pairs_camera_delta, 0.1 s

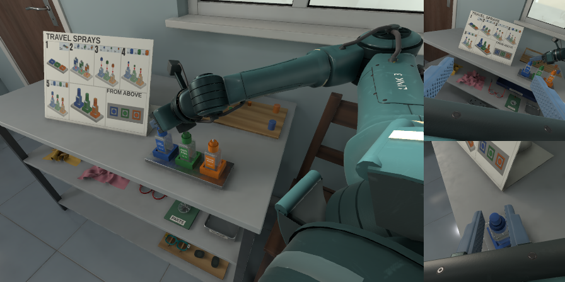R -130 -52 526, -60 13 79, 66 -48 58, 30. L -441 149 53, 6 -59 81, 100 1 -7, 110. Base. Head -41 40. Camera 432, 0 -77 -64

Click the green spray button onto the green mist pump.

R: position x=+0 y=-1 z=-1 grip=+4 | L: position x=+0 y=+0 z=+0 | base forward=+0 left=+0 turn_left=+0.0
